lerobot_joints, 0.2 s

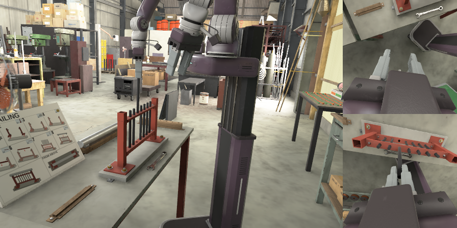R joints -31 19 31 99 1 31 40, 373 -2 414, -1 0 -100, -17 -98 0, 11. L joints 55 2 44 95 25 50 -131, 297 402 472, 18 -30 -94, -85 -52 1, 42. Torso joints 964. Base. Camera 490 1166 527, -23 -94 -24, -97 22 5
{"right_j1.pos": -30.5, "right_j2.pos": 18.9, "right_j3.pos": 31.0, "right_j4.pos": 99.4, "right_j5.pos": 0.6, "right_j6.pos": 30.8, "right_j7.pos": 39.9, "right_grip.pos": 12, "left_j1.pos": 54.8, "left_j2.pos": 1.7, "left_j3.pos": 44.3, "left_j4.pos": 95.1, "left_j5.pos": 24.5, "left_j6.pos": 50.1, "left_j7.pos": -130.9, "left_grip.pos": 45, "t1.pos": 963.7, "forward.pos": 0.0, "left.pos": 0.0, "turn_left.pos": 0.0}

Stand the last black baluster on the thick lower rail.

{"right_j1.pos": -30.5, "right_j2.pos": 20.0, "right_j3.pos": 31.6, "right_j4.pos": 99.1, "right_j5.pos": 0.6, "right_j6.pos": 29.5, "right_j7.pos": 39.9, "right_grip.pos": 0, "left_j1.pos": 54.9, "left_j2.pos": 1.7, "left_j3.pos": 44.3, "left_j4.pos": 95.1, "left_j5.pos": 24.5, "left_j6.pos": 50.1, "left_j7.pos": -130.9, "left_grip.pos": 45, "t1.pos": 963.7, "forward.pos": 0.0, "left.pos": 0.0, "turn_left.pos": 0.0}
